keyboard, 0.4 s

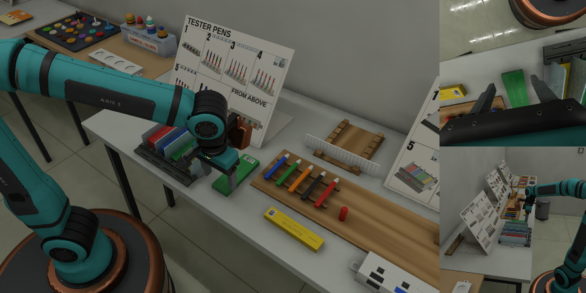R -35 680 607, 7 99 8, -77 0 64, 74. Base. Camera 734, -4 68 73, 100 5 0

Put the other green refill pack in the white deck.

> f15
